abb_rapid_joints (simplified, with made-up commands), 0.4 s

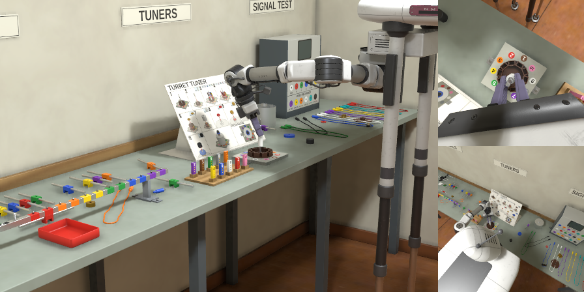R joints -93 101 97 99 63 97 131, 550 306 98, -28 -26 -92, -70 71 2, 17. Torso joints 563. Base. Camera -793 2336 659, 58 -78 -24, -80 -60 -1
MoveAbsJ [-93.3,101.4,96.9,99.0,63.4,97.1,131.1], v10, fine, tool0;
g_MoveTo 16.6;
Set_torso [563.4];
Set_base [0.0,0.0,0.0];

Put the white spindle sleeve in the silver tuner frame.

MoveAbsJ [-92.9,99.2,99.4,99.0,66.0,94.8,131.3], v80, fine, tool0;
g_MoveTo 10.7;
Set_base [-0.1,0.1,0.0];
